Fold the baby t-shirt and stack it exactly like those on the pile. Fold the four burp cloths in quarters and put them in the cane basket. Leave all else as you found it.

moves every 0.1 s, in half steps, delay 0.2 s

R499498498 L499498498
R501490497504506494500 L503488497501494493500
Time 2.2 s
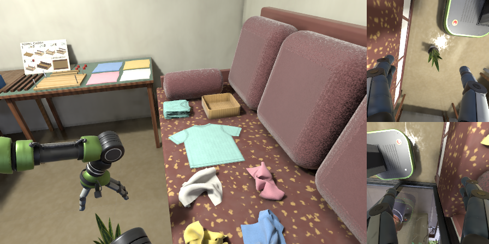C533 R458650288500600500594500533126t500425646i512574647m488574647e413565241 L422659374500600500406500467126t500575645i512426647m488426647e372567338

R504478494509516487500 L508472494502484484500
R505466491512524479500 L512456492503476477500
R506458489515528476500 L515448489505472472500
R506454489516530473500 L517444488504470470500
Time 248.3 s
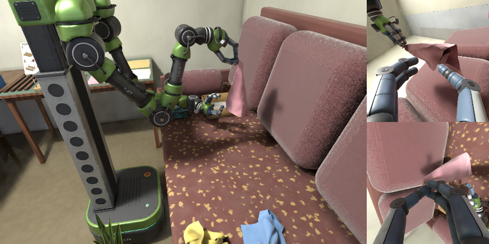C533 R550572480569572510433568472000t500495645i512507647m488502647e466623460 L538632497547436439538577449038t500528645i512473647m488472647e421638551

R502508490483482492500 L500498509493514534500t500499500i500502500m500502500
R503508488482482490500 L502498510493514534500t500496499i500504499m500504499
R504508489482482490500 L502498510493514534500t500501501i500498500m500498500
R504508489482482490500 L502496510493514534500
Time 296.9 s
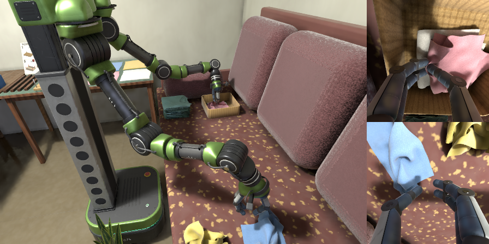C533 R547663363500600500405500531021t500480646i512519647m488519646e458623415 L547677584502600503515503401000t500506645i512493646m488494647e460614574

hold
hold
hold
hold
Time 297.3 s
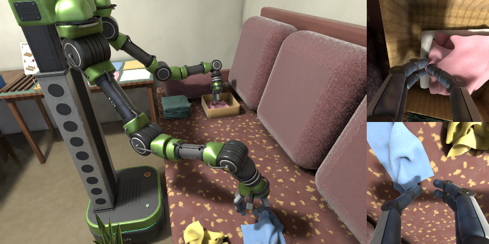C533 R547664363500600500405500531021t500480646i512519647m488519646e458623415 L547677584501599515515515402000t500506645i512493646m488494647e459615571

hold
Lt500478487i500516492m500517491
Lt500493495i500505497m500505496
Lt500510499i500491500m500490499
Lt500516501i500486501m500486500
Lt500517502i500485502m500484501
L498498501t500509501i500492501m500491501
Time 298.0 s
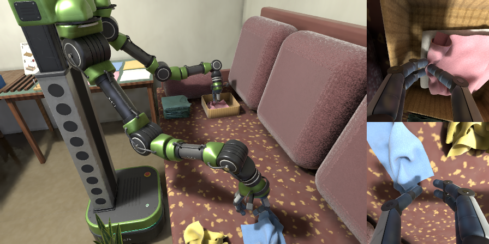C533 R547664363500600500405500531021t500480646i512519647m488519646e458623415 L547677585501599516515515402010t500514644i512487646m488487646e459615571

Lm500497500
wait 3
L498496501
hold
hold
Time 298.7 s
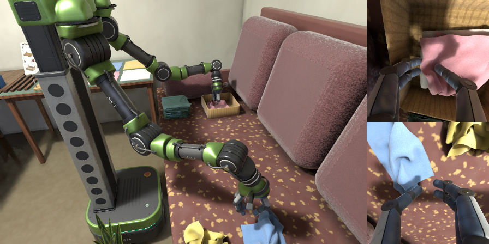C533 R547664363500600500405500531021t500480646i512519647m488519646e458623415 L547677585501599516515515402027t500523645i512479647m488479646e459615571

L497496499
L498492501
L496484502
L497476503
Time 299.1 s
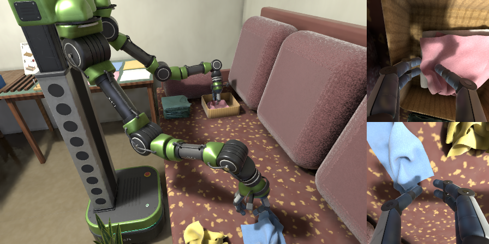C533 R547664363500600500405500531021t500480646i512519647m488519646e458623415 L547677584501599516515515402027t500523645i512479647m488479646e460615571

L496472506
L497468508
L496464511497500497500
L497460512493500494500
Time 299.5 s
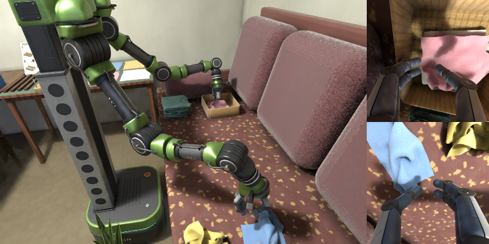C533 R547664363500600500405500531021t500480646i512519647m488519646e458623415 L546673585501599516515515402027t500523645i512479647m488479646e459615572

L495458513492500493500
L495454504492500488500
L494448492494502481500
L495442478493502475500
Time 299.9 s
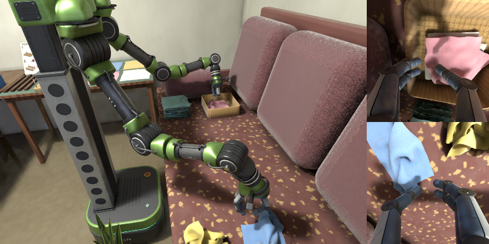C533 R547664363500600500405500531021t500480646i512519647m488519646e458623415 L546666587505599512516511402027t500523645i512479647m488479646e458616573

L496438471493502470500
L495438465492502468500
L494442457496502467500
L493446450499502468500
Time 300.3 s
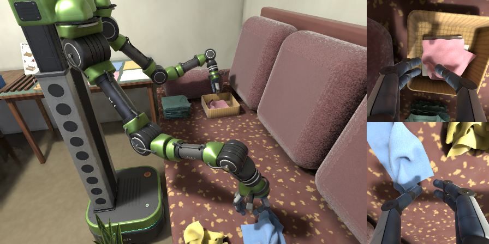C533 R546664363500600500405500531021t500480646i512519647m488519646e458623415 L546657582520598508516505401027t500523645i512479647m488479646e452622571

L492448444500502467500
L493450442500502467500
L493450442500502467500
L495458454500500471500
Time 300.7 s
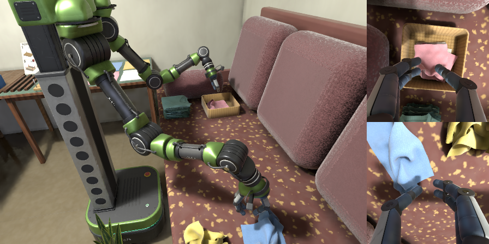C533 R547664363500600500405500531021t500480646i512519647m488519646e458623415 L546649575536593508515502401027t500523645i512479647m488479646e446626568

L496472471
hold
hold
hold
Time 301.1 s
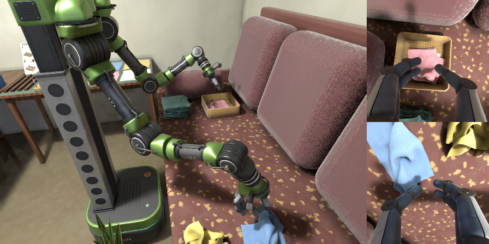C533 R546664363500600500405500531021t500480646i512519647m488519646e458623415 L546643568549587508515500401027t500523645i512479647m488479646e439631564

hold
R495488524498488496500t500493500i500506500m500506500 L494506501500500504500t500501500i500498500m500498500
R495480546499474492500 L492512501498500510500
R494472564498462490500t500495500m500505500 L490518502498500514500t500501500
R494470569497458488500 L488520503497500517500
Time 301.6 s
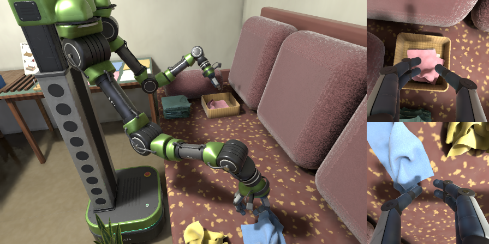C533 R546663365501600500404501528027t500477646i512521647m488521646e457625416 L545643568548587508515500401028t500523645i512478647m488478646e439631564

R493470571497456488500 L488522503497500517500
R493470571499456487500 L490520502498500516500
R495470571499456487500 L488522503498500516500
R492470570499458487500 L488520503497500517500
